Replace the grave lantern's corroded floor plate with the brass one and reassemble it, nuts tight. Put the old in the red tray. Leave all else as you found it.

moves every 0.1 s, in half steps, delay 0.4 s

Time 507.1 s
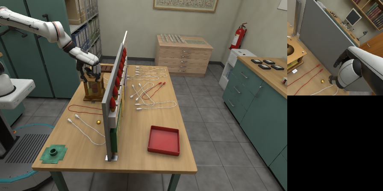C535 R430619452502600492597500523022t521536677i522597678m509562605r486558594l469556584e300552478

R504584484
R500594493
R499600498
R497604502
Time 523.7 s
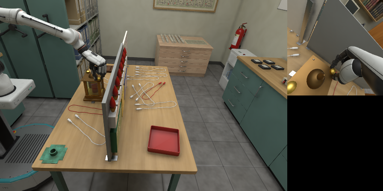C535 R429639498499600491600501500003t508549676i534583679m509563598r486558588l469558579e297549494

Rt506498500i497500500l501500501
Rt504496500i499503500
Rt503494500i500504500
Rt498496500i502503499
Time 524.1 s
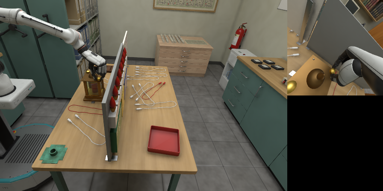C535 R429639498498600491600502500009t518545677i524587679m509563599r486558589l469558579e297549494

Rt490499500i509501500
Rt483505500i515496500
Rt482509500i516492500
Rt489510500i510491500
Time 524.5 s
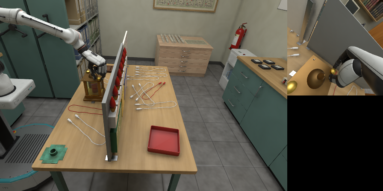C535 R429639498498600491600502500015t523540677i522590678m509563599r486558589l470558580e297549494

Rt499510500i502490499
Rt507511499i495489497
Rt509511499i493487497
Rt509506500i493490497
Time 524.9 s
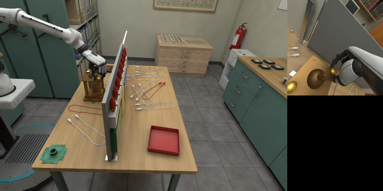C535 R429639498498600491600502500008t504545677i539585678m509563599r486558589l470558580e297549494

Rt509505499i494491497
Rt510505498i494492496
Rt512505498i494493496
Rt513505498i492493496
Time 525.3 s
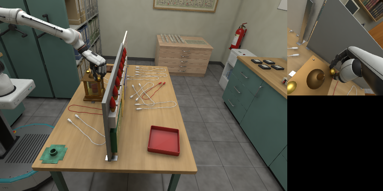C535 R429639498499600491600501500000t506552677i539581679m509563599r486558589l470558580e297549494

Rt514506498i492492496
Rt514508497i493491496
Rt512509497i495489496
Rt510510497i498489497
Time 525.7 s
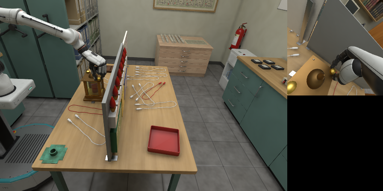C535 R429639498499600491600501500004t509548677i533584679m509563599r486558589l470558580e297549494

Rt504497500i498501500
Rt503494500i499504500
Rt501494500i500504500
Rt494497500i506502500
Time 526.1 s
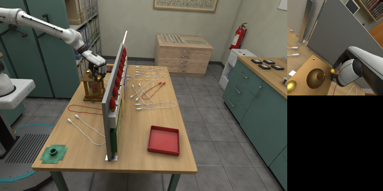C535 R429640498498600491600502500009t520545676i523587678m509563599r486558589l470558580e297549494

Rt485503500i513498500
Rt481508500i517493500
Rt485510500i513491499
Rt495510500i505491499
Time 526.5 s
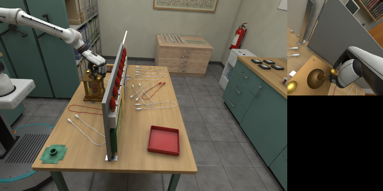C535 R429639498498600491600502500016t522539676i522590678m509563599r486558589l470558580e297549494

Rt504511499i497490498
Rt509511499i493488497
Rt510506500i495492498
Rt510505500i495493498
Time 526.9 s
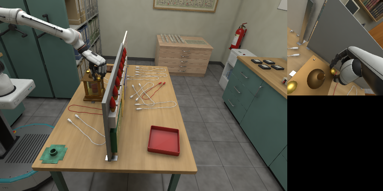C535 R429639498498600491600502500005t502547677i541583678m509563599r486558589l470558580e297549494

Rt511505499i495493497
Rt512505499i494493497
Rt513505498i493493496
Rt514506497i492492496
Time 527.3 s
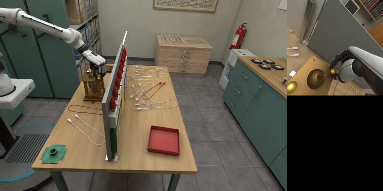C535 R429639498499600491600501500000t505552677i538580678m509563599r486558589l470558580e297549494

Rt514508497i492491496
Rt512509497i493490496
Rt510511497i496489497
Rt504499500i497501500
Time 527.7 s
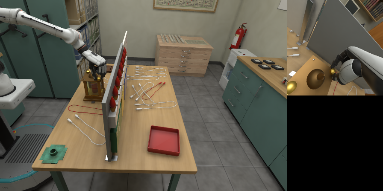C535 R429639498499600491600501500006t511547677i532584679m509563599r486558589l470558580e297549494

Rt502496500i499503500
Rt501495500i499504500
Rt497496500i503503500
Rt489500500i511500500
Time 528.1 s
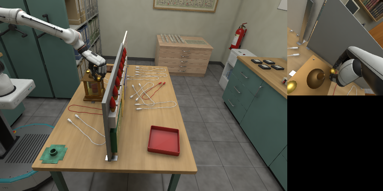C535 R429639498498600491600502500009t522544677i522587678m509563599r486558589l470558580e297549494

Rt482506500i516495500
Rt483509500i516491500
Rt491510499i508491499
Rt501510499i500490498
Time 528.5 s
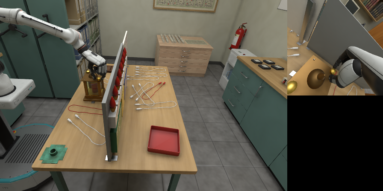C535 R429639498498600491600502500016t521539677i523591679m509563599r486558589l470558580e297549494

Rt507511499i494489497
Rt509510500i493487497
Rt509506500i494490497
Rt510505500i495491497
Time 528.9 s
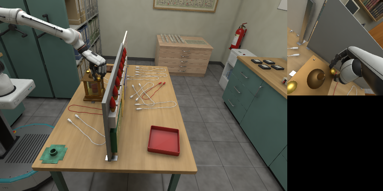C535 R429639498498600491600502500003t503549676i541582678m509563599r486558589l470558580e297549494

Rt511505498i494492496
Rt512505498i492493496
Rt513505498i491492496
Rt514507497i492491496
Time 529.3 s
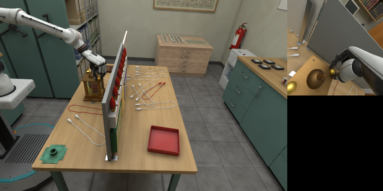C535 R429639498499600491600501500000t506552677i538581679m509563599r486558589l470558580e297549494

Rt513508497i493490496
Rt512510497
Ri498489497
Rt504497500i499502500
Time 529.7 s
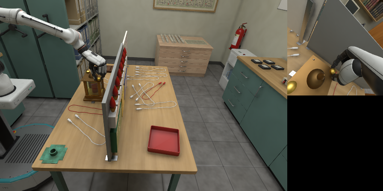C535 R429639498498600491600502500007t513546677i529585679m509563599r486558589l470558580e297549494

Rt502494500i499505500
Rt500495500i501504500
Rt492498500i508502500
Rt484504500i515497500
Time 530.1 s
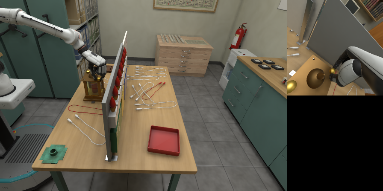C535 R429640498498600491600502500009t522545677i522587679m509563599r486558589l470558580e297549494

Rt481508500i517492500
Rt487510500i511491499
Rt497510500i503490499
Rt506511499i496489498
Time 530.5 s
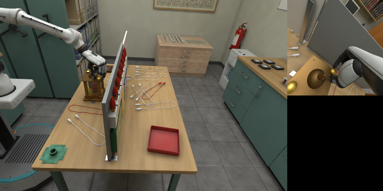C535 R429639498498600491600502500016t518540677i527591679m509563599r486558589l470558580e297549494

Rt509511499i493487497
Rt510506500i494490497
Ri494491497
Rt510505499i494492496
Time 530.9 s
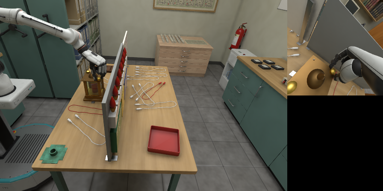C535 R429639498499600491600501500001t503551677i541582679m509563599r486558589l470558580e297549494

Rt511505498i493493496
Rt513505498i492492496
Rt514506497i492492496
Rt514507497i493491496
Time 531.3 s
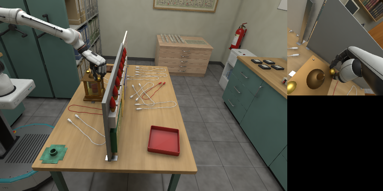C535 R429639498499600491600501500000t507551677i537581679m509563599r486558589l470558580e297549494

Rt513509497i494490496
Rt511510497i497489497
Rt505498500i498501500
Rt503495500i499504500
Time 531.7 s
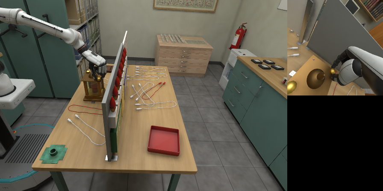C535 R429640498498600491600502500007t514546677i528586679m509563599r486558589l470558580e297549494

Rt502494500
Rt495497500i504502500
Rt487501500i512499500
Rt481507500i517494500
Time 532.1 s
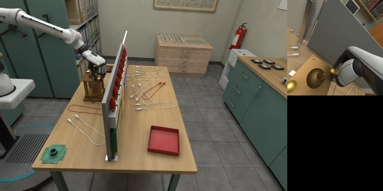C535 R429640498498600491600502500011t522543676i522588679m509563599r486558589l470558580e297549494

Rt484509500i515491500
Rt493510500i507491499
Rt503511499i498490498
Rt509512499i494488497
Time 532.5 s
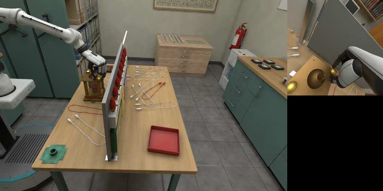C535 R429639498498600491600502500015t514540677i530590679m509563599r486558589l470558580e297549494

Rt510507500i493489497
Rt509505500i494490497
Rt510505499i494491496
Rt510505498i493492496
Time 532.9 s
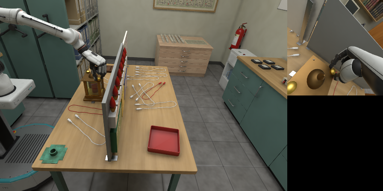C535 R429639498499600491600501500000t504552676i540582679m509563599r486558589l470558580e297549494

Rt512505498i492493496
Rt513506498i492492497
Rt514507498i493491497
Rt514508497i494490496
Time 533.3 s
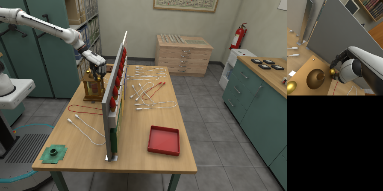C535 R429639498499600491600501500001t507550677i536581679m509563599r486558589l470558580e297549494

Rt512510497i496489496
Rt506499500i497500500
Rt504496500i499503500
Rt503495500i499504500
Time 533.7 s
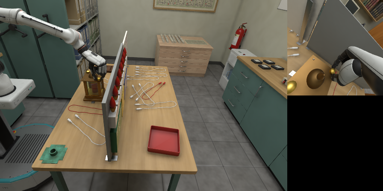C535 R429639498498600491600501500008t515546677i526586679m509563599r486558589l470558580e297549494

Rt498496500i501503499
Rt490499500i509500500
Rt483505500i516496500
Rt482509500i517492500
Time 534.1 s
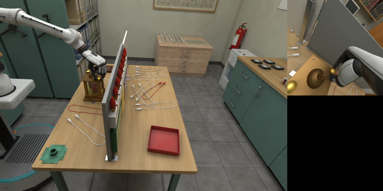C535 R429639498498600491600502500013t523542677i522589679m509563599r486558589l470558580e297549494

Rt489510500i510491500
Rt499510500i501490499
Rt507511499i495489497
Rt509511499i493487496
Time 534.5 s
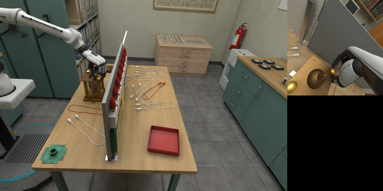C535 R429639498498600491600502500013t510542677i535588679m509563599r486558589l470558580e297549494

Rt510506500i494490497
Rt509505499i494491497
Rt510505498i493492496
Rt512505498i493493496
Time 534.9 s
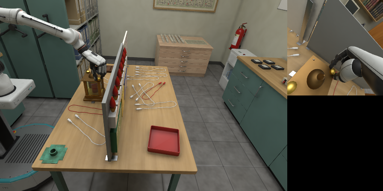C535 R429639498499600491600501500000t505552677i540581679m509563599r486558589l470558580e297549494

Rt513505498i492493496
Rt514506498i493492497
Rt513508497i493490496
Rt512509497i495489496
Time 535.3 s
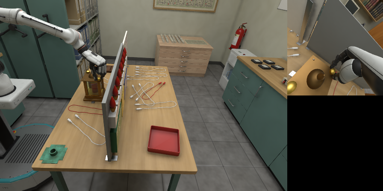C535 R429639498499600491600501500002t508550677i535582679m509563599r486558589l470558580e297549494

Rt510510497i497489497
Rt505497500i498501500
Rt503495500i499504500
Rt501495500
